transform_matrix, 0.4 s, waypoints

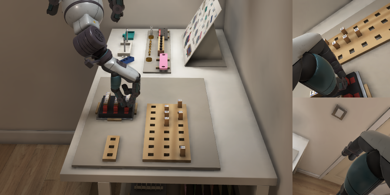R 669 -182 523, 0 0 -100, 100 0 0, 119, tips 21 -14 152, 30 130 154, 6 130 155. L 632 275 65, 0 1 -100, -96 -26 0, 0, tips 21 -49 152, 25 -68 154, 9 -54 90. Camera 984 -1036 768, -19 87 -45, 98 21 -1
right matrix: 0.000 1.000 0.002 0.669 1.000 0.000 0.000 -0.182 0.000 0.002 -1.000 0.523; gripper: 0.119; thumb: 0.021 -0.014 0.152; index: 0.030 0.130 0.154; middle: 0.006 0.130 0.155
left matrix: 0.265 -0.964 -0.001 0.632 -0.964 -0.265 0.014 0.275 -0.014 -0.003 -1.000 0.065; gripper: 0.000; thumb: 0.021 -0.049 0.152; index: 0.025 -0.068 0.154; middle: 0.009 -0.054 0.090

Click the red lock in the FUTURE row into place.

right matrix: -0.001 1.000 0.001 0.669 1.000 0.001 0.000 -0.183 0.000 0.001 -1.000 0.522
left matrix: 0.277 -0.961 -0.001 0.630 -0.961 -0.277 0.015 0.275 -0.014 -0.003 -1.000 0.047; thumb: 0.023 -0.062 0.148; index: 0.027 -0.054 0.149; middle: 0.009 -0.054 0.086
